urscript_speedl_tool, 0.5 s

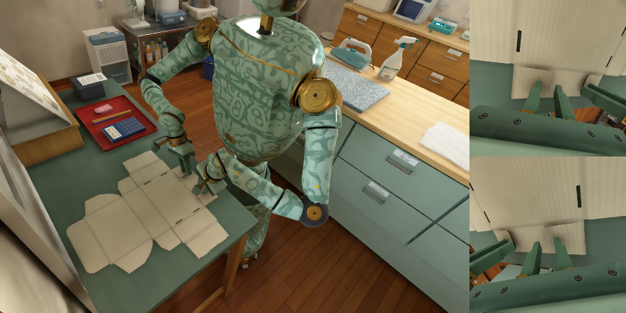R -91 757 654, 25 93 -27, -63 37 68, 24. L -23 758 579, -26 93 25, -63 -36 69, 24. Base. Camera 785, 9 71 70, 99 -12 0

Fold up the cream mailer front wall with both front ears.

speedl(in_tool([0.001, 0.015, -0.055, -0.39, 0.00, 0.00]), a=5) # right
rq_move(192) # right
speedl(in_tool([-0.001, -0.014, -0.055, 0.36, -0.01, 0.01]), a=5) # left
rq_move(193) # left
set_base([0.000, 0.000, 0.000])
